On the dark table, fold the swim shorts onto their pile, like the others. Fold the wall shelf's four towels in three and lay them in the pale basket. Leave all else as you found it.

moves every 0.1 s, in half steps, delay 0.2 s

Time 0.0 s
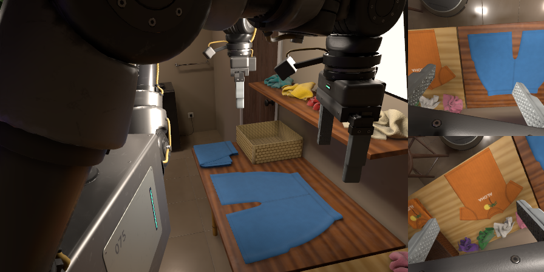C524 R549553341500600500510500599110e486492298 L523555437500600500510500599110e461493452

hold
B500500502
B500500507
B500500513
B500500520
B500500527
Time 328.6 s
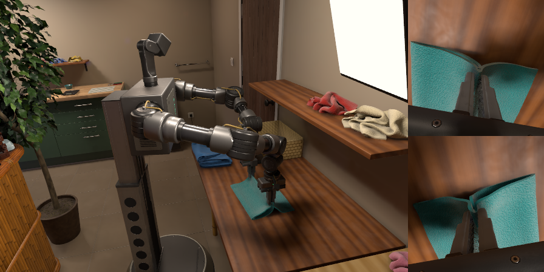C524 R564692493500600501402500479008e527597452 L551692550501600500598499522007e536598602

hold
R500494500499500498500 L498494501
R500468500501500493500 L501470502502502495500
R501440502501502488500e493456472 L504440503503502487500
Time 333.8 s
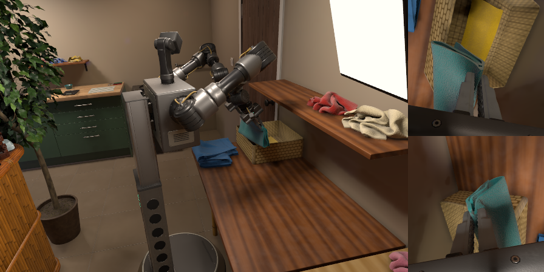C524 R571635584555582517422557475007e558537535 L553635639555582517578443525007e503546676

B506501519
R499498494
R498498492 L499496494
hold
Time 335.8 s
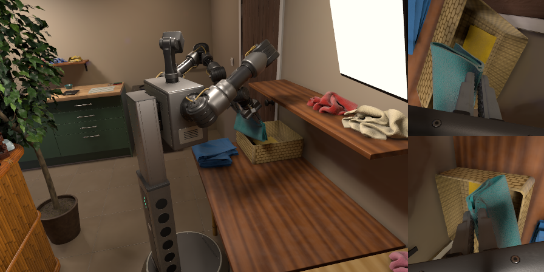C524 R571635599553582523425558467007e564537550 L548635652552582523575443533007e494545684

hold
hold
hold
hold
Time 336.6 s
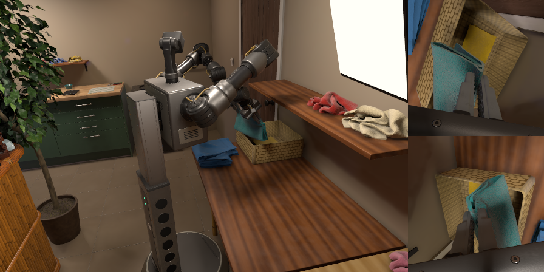C524 R572635600554581523425559469007e563537552 L549635653554581523575442531007e493547686

R504500549505522487500e447512564 L552500564505522487500
R515502526505520487500e462518550 L558498540505520487500
R530506512505514487500e477524538 L566502525505514484500
R541514511505506484500e489528528 L569510522504506480500
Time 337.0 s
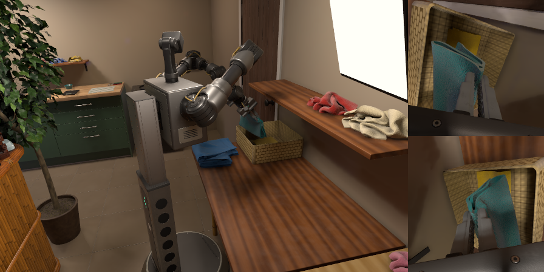C524 R571635613563576515426565481007e550538568 L558635669562577515574436519007e479558701

R554524518504500480500e506544521 L569524522504502480500
R566532521504500480500e518556518 L570532523504500480500
R576540518504500480500 L572538520504500480500
R583542515504500480500e528568511 L575542516503500479500
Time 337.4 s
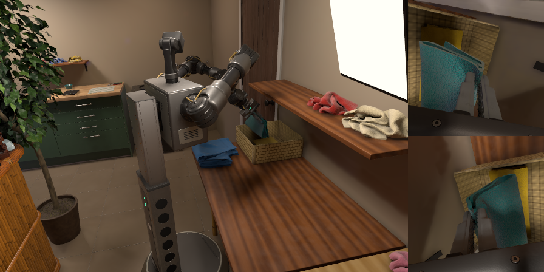C524 R579637616572568513433573488007e548544574 L571638673571569513568428512007e478567704

R583544515504498480500e533574504 L572542514503500479500
R581544515504500480500e540584496 L567544514505500479500
R574542515504500480500e542592490 L567542514505500479500
R572538514503500483500e539588488 L567538514504500480500
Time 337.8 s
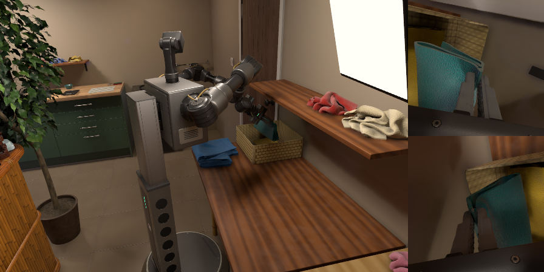C524 R595646620580558514443581489007e553558576 L586646677579559514558419511007e483579703

R572538511503500483500e535588485 L571536512504498480500
R574536510502502481500e526586485 L572536511505498482500
R572538509502502481500e522586485 L572536509505498482500
R568536511503502483500e515582481 L568534511505498482500
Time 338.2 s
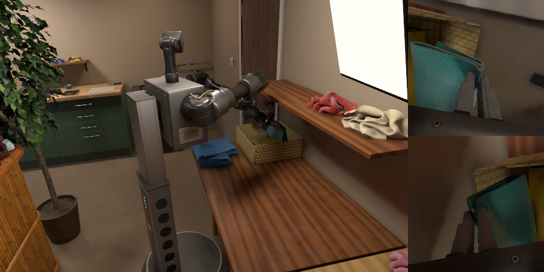C524 R609654623586548514452588491007e561575574 L599654680586549516548413509007e490590698

R556536510503502483500e509576487 L556536510505496482500
R543534506503502483500e501566493 L544532507505496482500
R519532502501500493500 L520530504503498492500
R497530499498500505500 L497530499500498504500
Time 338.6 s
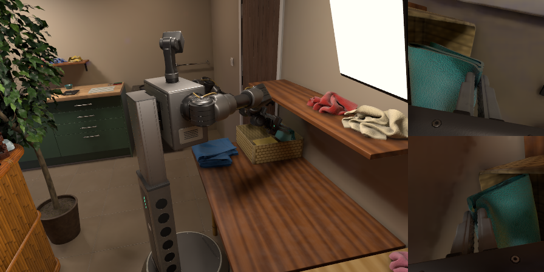C524 R623661625592538513463593493007e564591571 L613662682590538518538408507007e498601690

R472528494497502517500 L473530495497498517500
R455530491495502525500 L455530491497498526500
R450532489495502529500 L451530491497498530500
R453532490493502530500 L451532491495498531500e496474511
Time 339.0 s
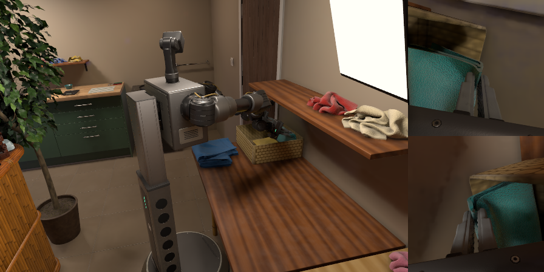C524 R623668625591540512461592493007e564597571 L613668682590540520539408507007e500605687

R455534491493502530500 L455534491495498531500
R456534493493502530500 L456532493495498531500
R454536494494502532500 L455536491495498531500
R455534491494502532500 L456532493495498531500
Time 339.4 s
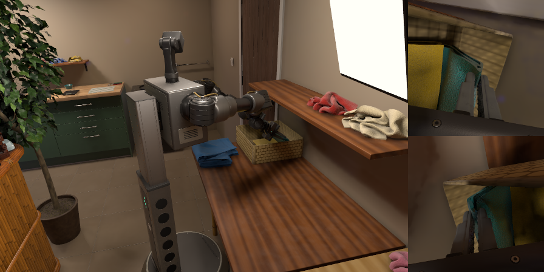C524 R614674623581557509443582489007e565596569 L604674680579557520557418510007e498601690

R458532492493502530500 L458532492496498533500
R460532491493502530500 L458532492496498533500
R461532493493500530500e503502496 L460532491496498533500
R461532493494500532500e503504496 L459530494495498531500
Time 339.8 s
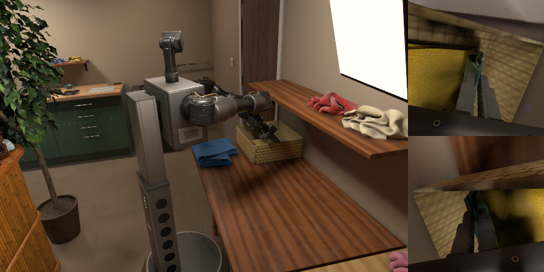C524 R605681622568574505427567487007e566597568 L595681679565574519573432513006e499599689

R461530493493500530500e501506497 L461530493495500531500
R463528494494502528500e496510502 L463528494496500529500
R476518496496502520500 L476518496499500521500
hold
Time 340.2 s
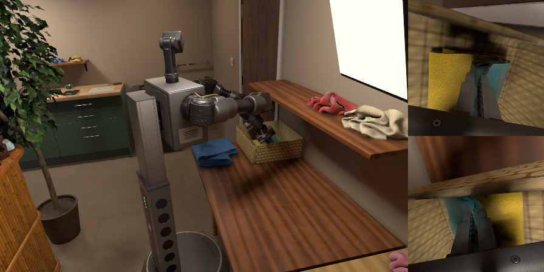C524 R597688620551586501415550484007e566598567 L587687677548586517585450515006e502598686

L497502499
hold
hold
hold
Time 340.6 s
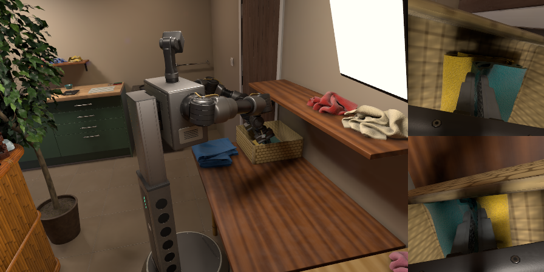C524 R594690620543590499411543484007e566599568 L584690677540590516589458516006e504598684

R499500498
R501502497 L504500498
R503502496 L505500497
hold
R501500497
L499500498
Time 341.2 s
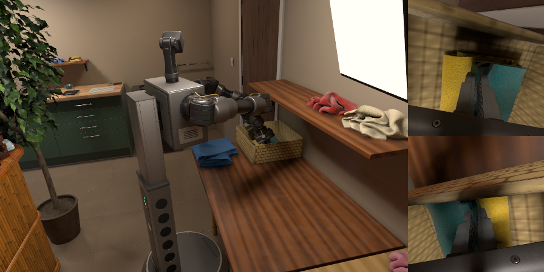C524 R594690620543590499411543484007e566599567 L585690676540590516589458516006e505598683

hold
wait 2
R500500500500500500503 L500500500498500501503
L498500501
R497498499498500501510 L498498501500500500512
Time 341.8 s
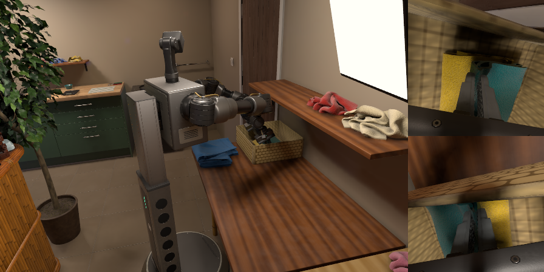C524 R595690619543590499411543484007e566599567 L585690676540590516589458516006e505598683

L497498499
R497498499500500500500
hold
R500500500500500500509 L500500500500500500509
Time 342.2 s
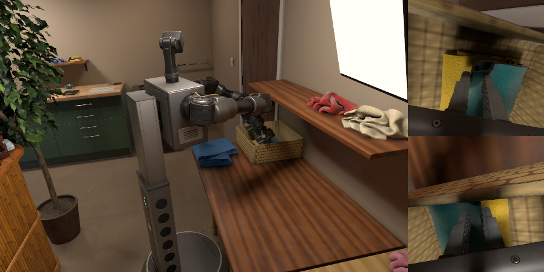C524 R594690619543590498411542484019e566599567 L585690676540590516589458516018e505598683

R500500500 L497500499
hold
R497500499
R497500499500500500509 L500498500500500500509
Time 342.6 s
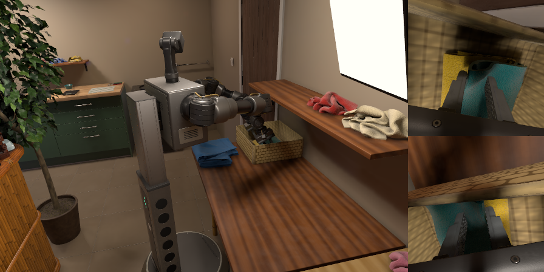C524 R594690619543590498411542484028e566599567 L584690676540590516589458516027e505598683

hold
hold
R500498500
hold
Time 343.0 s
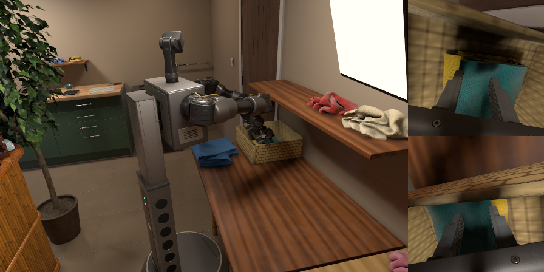C524 R594690619543590498411542484037e566599567 L584690676540590516589458516036e505598683

hold
hold
R495488498502500499500 L495488498
R490476498 L489476496499500498500
R485462496503498496500 L483462497499500494500e480470528
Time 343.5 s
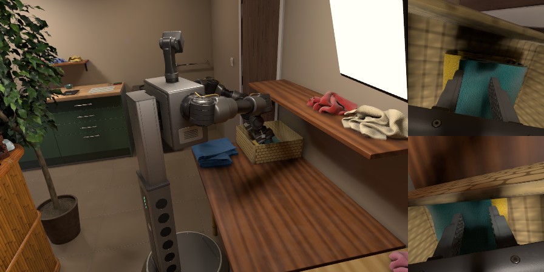C524 R594690619543590498411542484037e566599567 L584690676540590516589458516036e505598683

R480454496504498494500e512462492 L479454497499502494500
R475450495504498496500e508446498 L474450497497502495500
R471450495504498498500e502438504 L471448495496502497500
R466448495504498500500e501434502 L465448493495502498500
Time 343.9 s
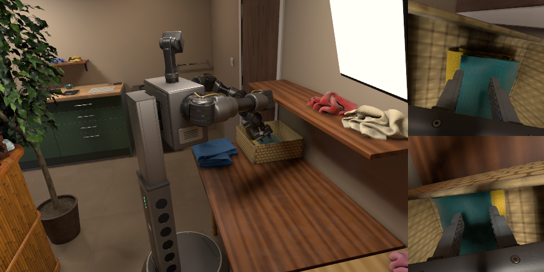C524 R591682619546589501412545484037e568594565 L581682676543589515588455515036e501593688

R462444494504498500500e494422505 L462444492495502498500
R455444491504498500500e488420508 L458446492495502498500
R451440491504498500500e484418508 L454440492496504497500
R448438490504498500500e479420508 L446438491496504497500
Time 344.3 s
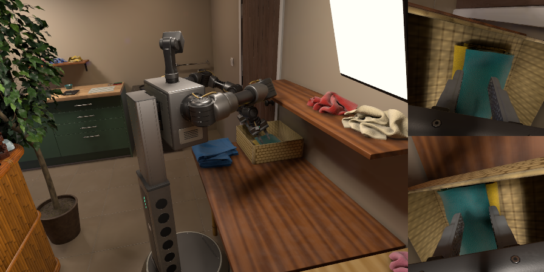C524 R584672618546588505413546484037e569581566 L574672674545589512587454516036e495586695

R448440490e479428506 L446440491496502500500
R465460493e486456503 L465460493
R485484496
hold
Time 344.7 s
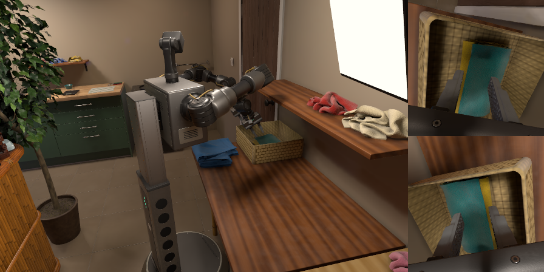C524 R573660616547588508413547484037e565565567 L563659673547588509587453516036e486579701

L504502500
hold
R495492489497494499500 L492492493504508500500
R490480471492482497500e502470486 L484480481509518500500
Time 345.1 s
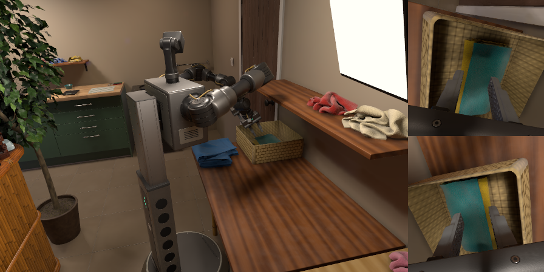C524 R573659615546588508413547484037e564563567 L563659672546589508587453516036e485577702

R489470456487472495500e499452480 L480470472514528502500
R489468450482468495500e498450479 L477468467517532503500
R487468451482468495500 L476468465519532502500
R485470452483470497500 L477470467518530500500
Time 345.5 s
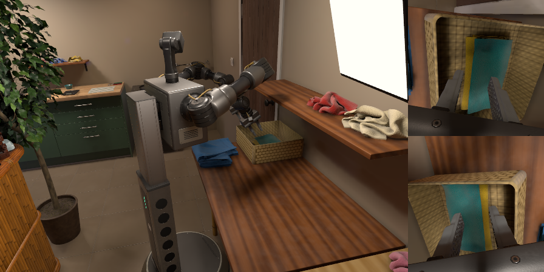C524 R571655610547588508417547470037e564558565 L560655669546588508588453500036e484574702

R486468453483470497497e496454478 L478468469517530503500
R487468451482468495500e484442481 L477468467517532503500
R487468451482468495500e480442483 L477468467517532503500
R486468449482470495500e487452478 L475468468517532503500
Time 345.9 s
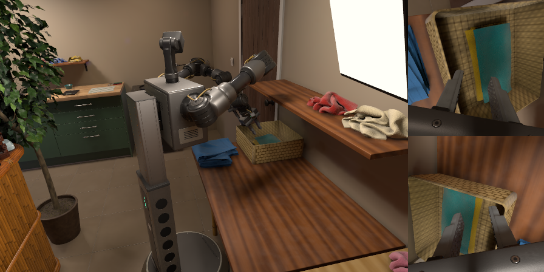C524 R569649600548587508428545447036e564549560 L555649662547588509586456476036e485568700

R487468451482470495500e492460475 L475468468517530503497
R488470453482470495500e496464473 L477470467516530501500
R488468453483468497500e494464470 L477470467517532503500
R488468453483468497500 L477468467517532503500
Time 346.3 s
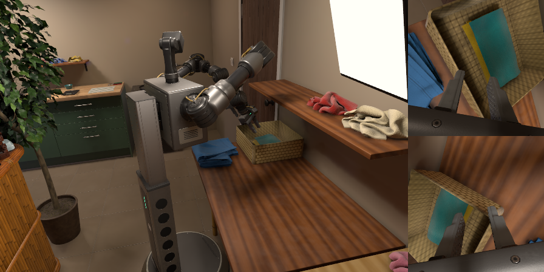C524 R566643590549587508443539428034e561539556 L550642656548587509579461453033e486562698

R489474461487476495500 L482474473514524502500
R494488479492488497500 L491486487507512501500
L498496496
hold
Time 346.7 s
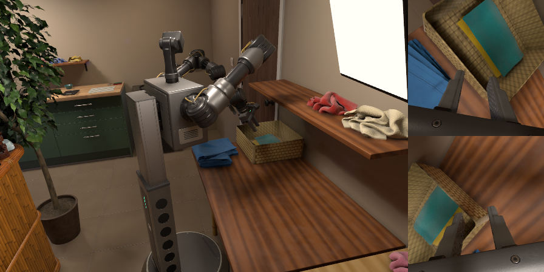C524 R564637582550586509458533415034e560532550 L546637650549587509569468435033e487555695

L501502502500500500500
hold
hold
R499498498 L498498496
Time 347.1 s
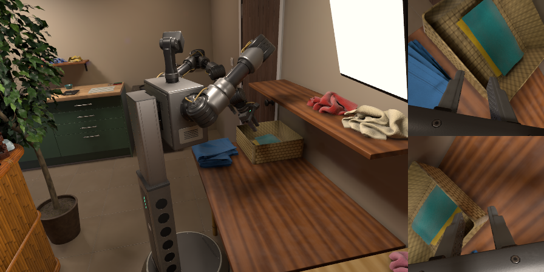C524 R564637582549587509459532415034e560532550 L547637650549587509568468434033e487555694

R499498498
hold
L500500500
hold
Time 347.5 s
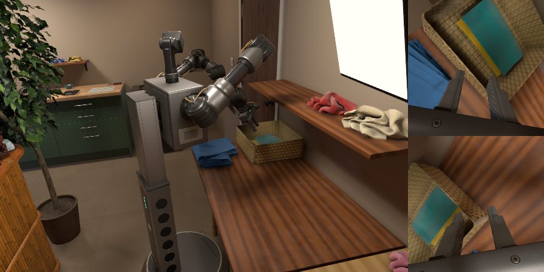C524 R563637581549587509459532415034e560532550 L546637650549587509568468434033e488554694

L499498498
hold
R500494500e500492500 L500492500e498492501
R500480500e500480500 L500482500e498480501
R500466500e500466500 L500466500e498466501
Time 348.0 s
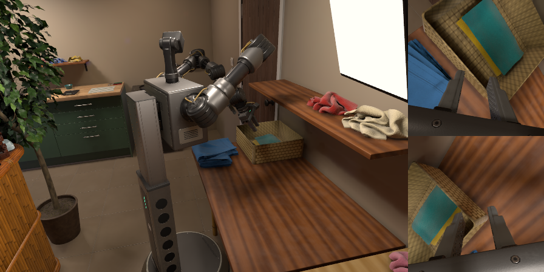C524 R563637581549586509459532415034e560531550 L546636649549587509568468434033e488554694

R497454499e499456498 L499454498e498456501
R497446499e499448494 L499444498e496450500
R500448500e499450494 L499448498e497452499
R500454500e501454497 L500454500e498456501
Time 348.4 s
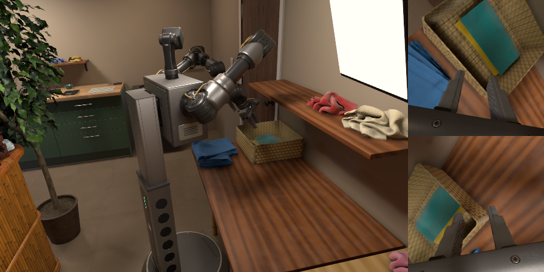C524 R563631582549587509459532415034e560525550 L546630650549587509568468434033e487548694

R500458500e500456500 L500458500e498456501
R500460500e501458502 L501460502e498458501
R500458500e500458500 L500460500e500458500
R500456500e502458499 L500458500e498458501
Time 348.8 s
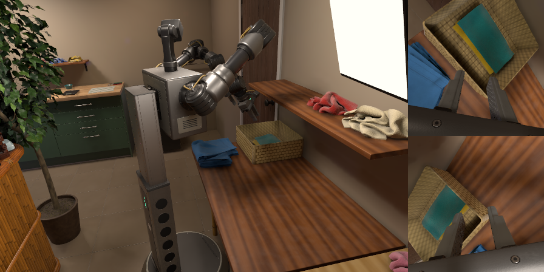C524 R563621581549587509459532415034e559516549 L546621649549587509568468434033e487539694

R500460500e501460502 L499460498e500460500
R500460500e500458500 L500458500e498458501
R500460500e500460500 L500460500e498460501
R500460500e502460499 L500460500e498460501
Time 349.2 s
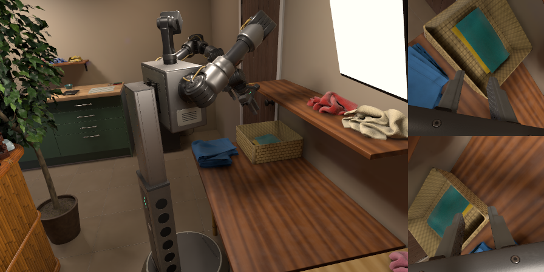C524 R563612582549586509459532415034e559508549 L546612649549587509568468434033e487531694

R499462498e503462501 L499462498e501462502
R499464498e502462504 L500462500e501462502
R500470500e503466510 L500470500e504466503
R500484500e502480508 L500484500e505480502
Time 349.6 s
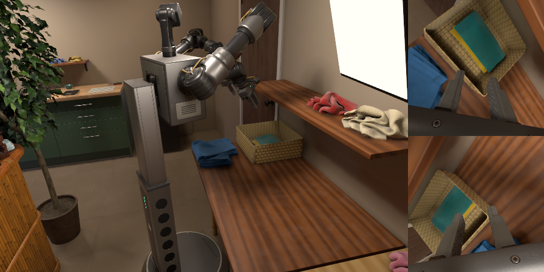C524 R563605582549587509459532415034e560500549 L546604649549587509568468434033e487523694

Le503494501
R500500500 L500500500
hold
hold
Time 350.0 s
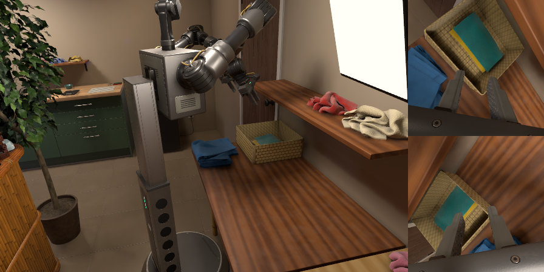C524 R563601581549587509459532415034e560496551 L546601649549587509568468434033e488518694

hold
B499500498
B497500490
B492500477
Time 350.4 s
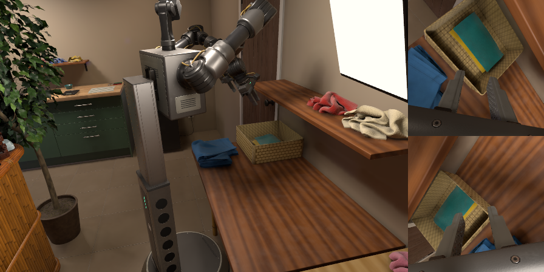C524 R563601581549587509459532415034e560495550 L546600649549587509568468434033e488518694

L500498496 B487500462
R498498492 B483501449
L499496489 B479501438
R498498492 B476501431
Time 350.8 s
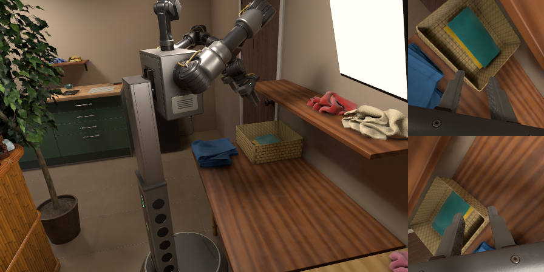C524 R562601574550587505454532417034e556495542 L549601643549587506564468430033e493518690

B475502428
B475502427
B476502431
B478501438
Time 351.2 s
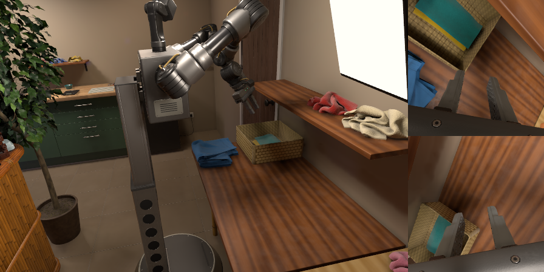C524 R554601545550587495438532429034e542495516 L555600615550587496549468419033e511518674

B481501446
B484501455
L502500504 B489501467
B494500483
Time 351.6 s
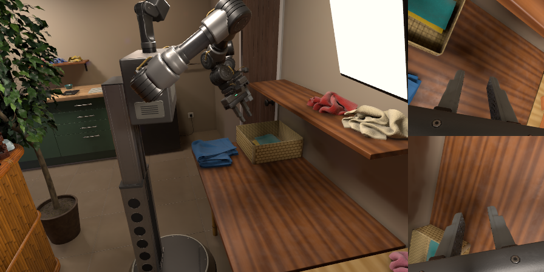C524 R540601521548586486425532442034e523495495 L555600590548587486532468411033e523518656

R504500504 L503502505
L504502507
hold
hold
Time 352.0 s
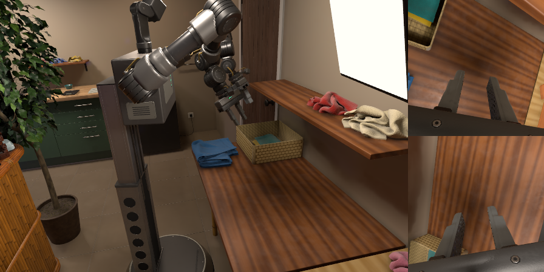C524 R535601514547586483422532447034e516495489 L554600581547587483526468409033e526518649

R496500497
R496500497
hold
hold
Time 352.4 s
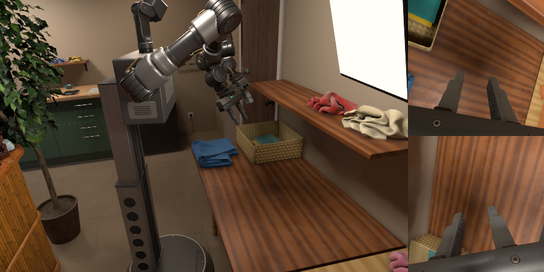C524 R535601515547587483422532447034e517495489 L555600582547587483527468409033e526518650

hold
R521486498496488496500 L510484497502502495500
R540470496492476488500 L517468489506504490500
R553462494490470485500 L522458485509506487500
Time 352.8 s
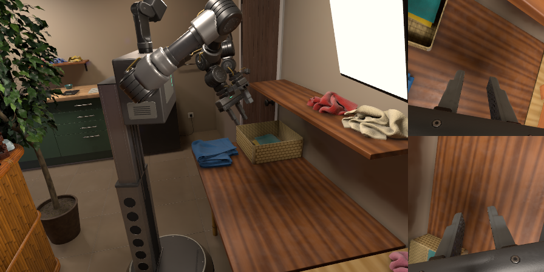C524 R535601515547587483422532447034e517495489 L555600582547587483526468409033e526518650

R552464492490470485500 L523460484509506487500
R551464495488472486500 L525462488509506487500e493460472
R550464497488470486500 L526462489509506487500e487450469
R549464500488470486500 L524462490509506487500e488454470
